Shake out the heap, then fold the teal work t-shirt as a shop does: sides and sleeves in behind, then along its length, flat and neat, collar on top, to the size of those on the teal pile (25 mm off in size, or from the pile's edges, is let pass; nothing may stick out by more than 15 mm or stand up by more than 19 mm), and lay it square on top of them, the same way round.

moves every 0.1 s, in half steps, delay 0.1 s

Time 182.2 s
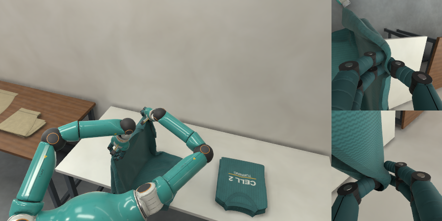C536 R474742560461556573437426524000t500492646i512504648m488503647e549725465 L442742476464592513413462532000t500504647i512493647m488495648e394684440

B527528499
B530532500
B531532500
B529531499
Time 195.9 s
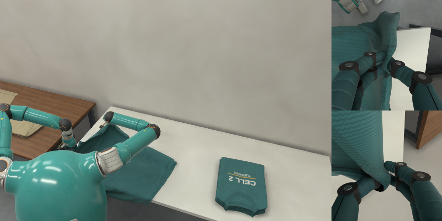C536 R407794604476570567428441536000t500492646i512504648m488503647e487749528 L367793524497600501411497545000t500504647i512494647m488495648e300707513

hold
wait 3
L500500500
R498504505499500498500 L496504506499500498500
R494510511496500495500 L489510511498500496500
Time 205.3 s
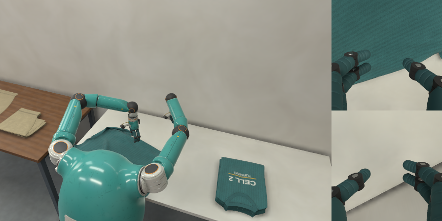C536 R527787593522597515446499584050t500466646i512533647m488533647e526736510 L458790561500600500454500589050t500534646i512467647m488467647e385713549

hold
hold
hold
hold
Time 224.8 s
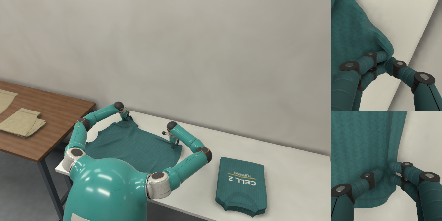C536 R523826584512594532533466588017t500481645i512515646m488516646e559768502 L431822653514582555502444583000t500507646i512495647m488495647e376770563

R498500500
hold
Rm500501500
R500502500
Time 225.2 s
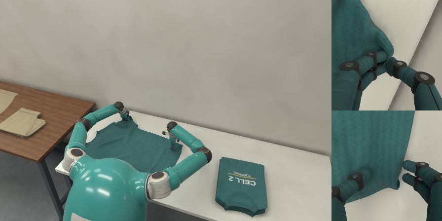C536 R523826584512594532533466588050t500466645i512533647m488533646e559768503 L431822653514582555502444583000t500507646i512495647m488495647e376770563

R500504500
R500504500
R500504502
R500504502
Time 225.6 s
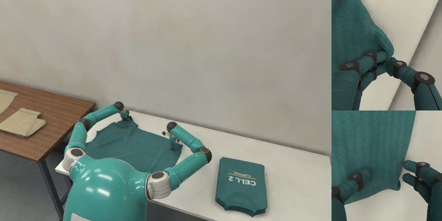C536 R523826584512594532533466588050t500466645i512533647m488533647e559768503 L431822653514582555502444583000t500507646i512495647m488495647e376770563

R500504500
R500504500
R500504502
R500504502
Rt500499501
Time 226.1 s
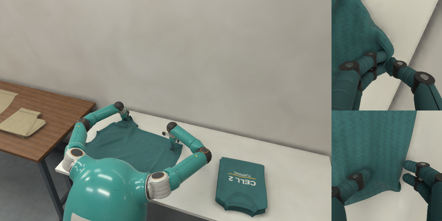C536 R523827584512594532533466588049t500467645i512533647m488533647e558769503 L431822653514582555502444583000t500507646i512495647m488495647e376770563

hold
R500504500
hold
Rt500498501
R502502500t500494500i500504500m500504500
R502488498t500483500i500512500m500512500
R499468494t500472499i500520500m500520500e505476497
R496442489t500470498i500525500m500525500
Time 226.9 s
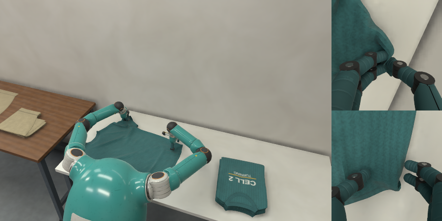C536 R523826584512594532533466588058t500462646i512537647m488537647e559768503 L431822653514582555502444583000t500507646i512495647m488495647e376770563

R494424483500500502500t500475499i500527500m500527500
R493418479498498511500t500485501i500521500m500522500
R493420475498496519500i500513499m500513499
R488422472497494523500t500496500
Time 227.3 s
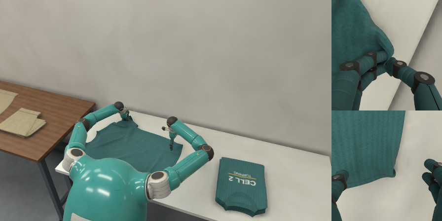C536 R522811580509594532533467588124t500428645i512569647m488569647e561761501 L431822653514582555502444583000t500507646i512495647m488495647e376770563

R485424468497494525500
R480426465497494525500t500499500
R480428463497494525500e517476474
R478426464498494527500e515474474
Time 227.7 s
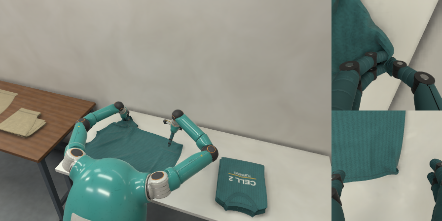C536 R518794574490595530535475590126t500425645i512574647m488574647e565756495 L431822653514582555502444583000t500507646i512495646m488495647e376770563

R476426464498494527500
R474428467495492526500
R475430469495492526500
R476428472497494525500
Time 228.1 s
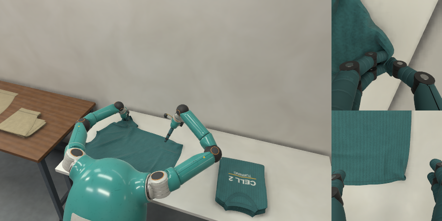C536 R512778566470591527535484592126t500425646i512574647m488574646e568751490 L431822653514582555502444583000t500507646i512495646m488495647e376770563

R477428476499496523500
R473426479501498522500
R471428480501498522500
R467428480501496522500
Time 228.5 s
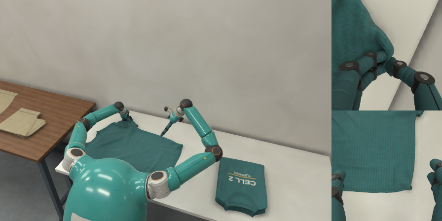C536 R506762561453585526534490593126t500425646i512574647m488574646e568748489 L431822653514582555502444583000t500507646i512495646m488495647e376770563

R466428483500496520500e493480506
R464428485500498520500e493476506
R461428488501498522500
R459428488501496522500
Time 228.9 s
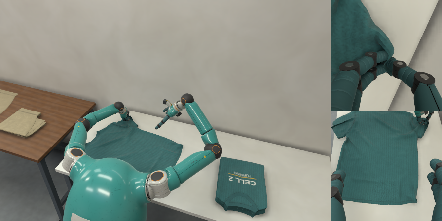C536 R499746557440576525533495594126t500425646i512574647m488574646e567744490 L431822653514582555502444583000t500507646i512495646m488495647e376770563

R461430490502496520500
R468444493501498516500
R476460495501500512500
R487478497
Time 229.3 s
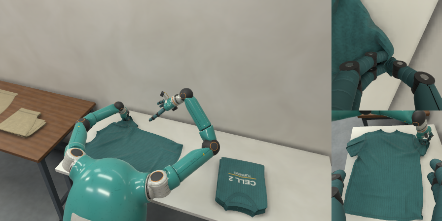C536 R490731555429567524532499595126t500425646i512574647m488574646e564741493 L431822653514582555502444583000t500507646i512495646m488495647e376770563

hold
R500500502500500502500
hold
hold
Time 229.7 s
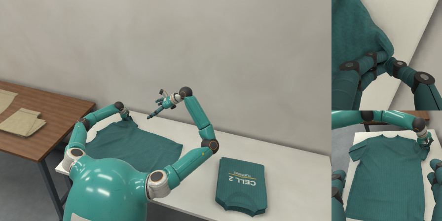C536 R488728554427564525532500595126t500425646i512574647m488574646e563740494 L431822653514582555502444583000t500507646i512495646m488495647e376770563

R509516506499500494500t500504500i500496500m500495500
R519534512499502488500t500512500i500488500m500488500
R531552520498506482500i500488500m500488500
R540564526497508476500t500509499i500489500m500489500
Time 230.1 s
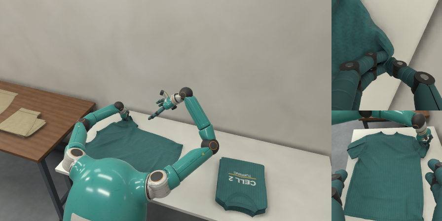C536 R490732556430567525532499595120t500430646i512568647m488568647e563741493 L431822653514582555502444583000t500507646i512495646m488495647e376770563

R541570528497508474500t500507500i500489500m500489500
R539572530498508474500t500506500i500489500m500489500
R537574531498508474500t500506500i500489500m500489500e503504497
R537572531498508474500t500507500i500489500m500489500
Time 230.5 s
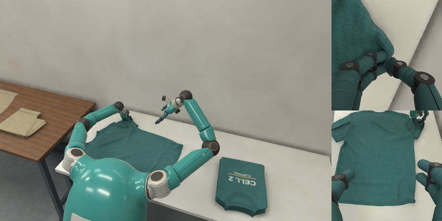C536 R499747562445579527537494593095t500441646i512553647m488553647e564743493 L431822653514582555502444583000t500507646i512495646m488495647e376770563

R535572531498508474500t500507500i500489500m500488500
R531574532497508474500t500508500i500489500m500488500
R529574533497506474500t500509500i500488500m500488500
R528574535497506474500t500509500i500488500m500488500
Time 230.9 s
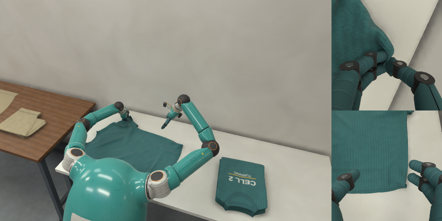C536 R507763568463589528541489591073t500450646i512540647m488539647e564745494 L431822653514582555502444583000t500507646i512495646m488495647e376770563

R526574537493508477500t500509500i500488500m500488500
R524574538490508482500t500509500i500493500m500495500
R524574538488506484500t500511500i500494500m500494500
R525576540486506484500t500512500i500496500
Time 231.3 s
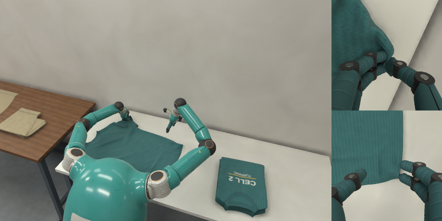C536 R514780576480595524543487589049t500461646i512527647m488527647e560749500 L431822653514582555502444583000t500507646i512495646m488495647e376770563

R523578540486506483500i500499500m500499500e467514536
R521576541486506483500t500505499i500495499m500495499
R521576541488506484500t500504500i500499500m500499500
R519574539489506486500t500506498i500496499m500496499
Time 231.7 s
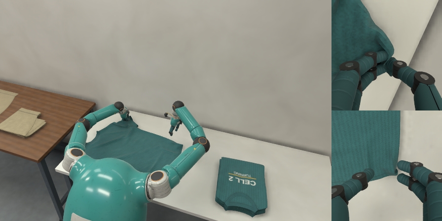C536 R519797584493599514545491589034t500472646i512524647m488524647e553753508 L431822653514582555502444583000t500507646i512495646m488495647e376770563

R513562534489504488500t500511497i500493498m500494498
R509544525492504490500t500501500i500501500m500501500
R505522513
hold
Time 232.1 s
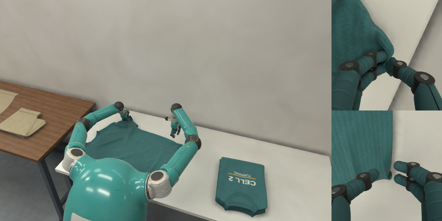C536 R523810591502600506547494588021t500480644i512519646m488519645e543758516 L431822653514582555502444583000t500507646i512495646m488495647e376770563

hold
hold
hold
R500506500
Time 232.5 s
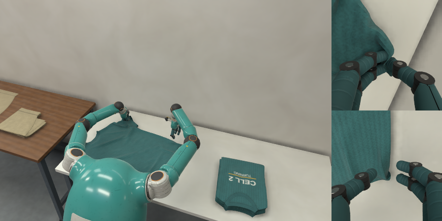C536 R523811592503600506548494588029t500476645i512523646m488522646e543758516 L431822653514582555502444583000t500507646i512495646m488495647e376770563

R498514502
R499522504
R499526506
R499528504498502500500
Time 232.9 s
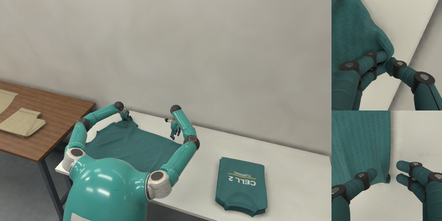C536 R523814592503600506548494588029t500476645i512523646m488522646e542759516 L431822653514582555502444583000t500507646i512495646m488495647e376770563

R499528504
R499528504
R498528502
R498528502
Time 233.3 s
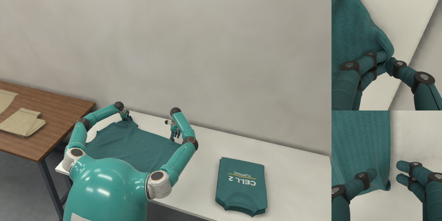C536 R523820593503600505549494587029t500476645i512523646m488523646e541763517 L431822653514582555502444583000t500507646i512495646m488495647e376770563

R500528502498502500500
R500530500
R500528500
R500522500
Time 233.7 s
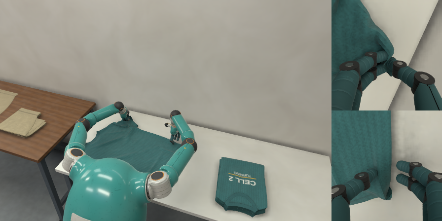C536 R523827593503600504549495587029t500476645i512523646m488523646e540766518 L431822653514582555502444583000t500507646i512495646m488495647e376770563

R500516500
hold
R500504500
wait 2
Rt500504500i500495500m500496500
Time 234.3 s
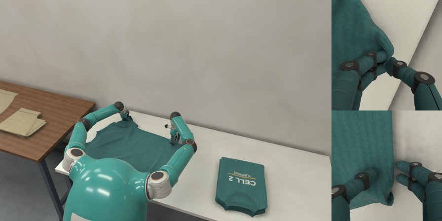C536 R523829593502600504549495587029t500476645i512523646m488523646e539768518 L431822653514582555502444583000t500507646i512495646m488495647e376770563

R498504498
Rt500504500i500495500m500495500e503494497
R500502498t500504500i500495500m500495500
R500502498t500504500i500495500m500495500
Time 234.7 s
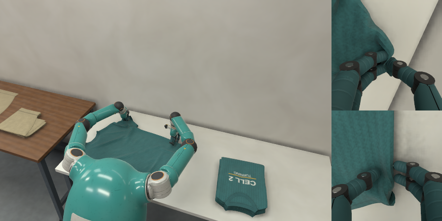C536 R522829593502600504549495587020t500481645i512518646m488518646e540767518 L431822653514582555502444583000t500507646i512495646m488495647e376770563

Rt500504500i500495500m500495500
R500502498t500504501i500495500m500495500
R499502496i500495500m500495500
Rt500504500i500495500m500495500
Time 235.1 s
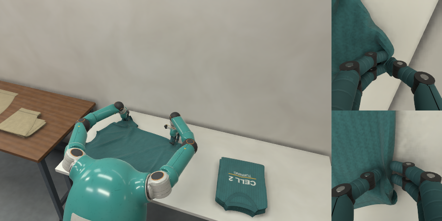C536 R522829592502600504549495587009t500486645i512512647m488513647e540767517 L431822653514582555502444583000t500507646i512495646m488495647e376770563

Rt500505500i500495500m500495500
Rt500505500i500495500m500495500
R500502498t500504500i500495500m500495500
Rt500505500i500494500m500494500
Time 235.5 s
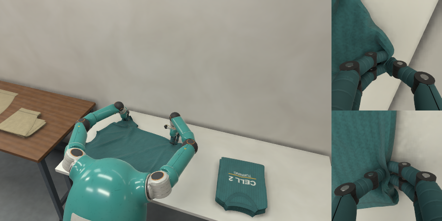C536 R522829592502600504549495587000t500491645i512507647m488508647e540767517 L431822653514582555502444583000t500507646i512495646m488495647e376770563

Rt500505500i500494499m500494499
Rt500501500i500497499m500497499
Rt500508496i500492496m500491496
Rt500514493i500487494m500487494
R502504500t500517492i500485493m500484493
Rt500517492m500485493
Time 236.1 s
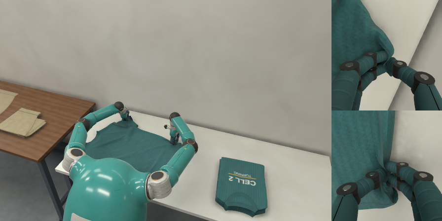C536 R522829592502600504549495587000t500492646i512505648m488506648e541767517 L431822653514582555502444583000t500507646i512495646m488495647e376770563

hold
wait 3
R502498500502498500500 L500490500
R500492498504498499500 L500476500500502498500
R499484494505496497500 L498462498499504496500
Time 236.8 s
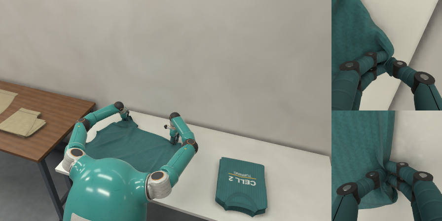C536 R522829592502600505549495587000t500492646i512505647m488506648e541767517 L431821653514582555502444583000t500507646i512495646m488495647e376770563

R496478491505494497500 L495454495499506494500
R496476491505496497500 L494450493498506492500
R496478491505496497500 L494452491497506495500
R496480491505494497500 L492456490497506495500
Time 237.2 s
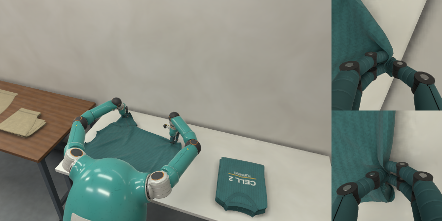C536 R521825590504600509546490588000t500492646i512505648m488505648e545765514 L431812652519582554503445583000t500507646i512495647m488495647e372766563

R496482489506494499500 L491458488499506494500
R496482489506498499500 L490458484500504498500
R495484487505500497500 L490458482500504502500
R495486487505500497500 L491458475
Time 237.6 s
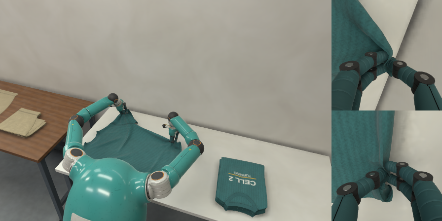C536 R520821588506599513543485589000t500492646i512505648m488505647e549763512 L429802649524582552505446584000t500507646i512495647m488495647e367762562

R495486487505500497500 L488460472500502502500
R493488485505500497500 L485462468500504502500
R492488483506500499500 L485464466
R492490483506500499500 L482470465500502502500
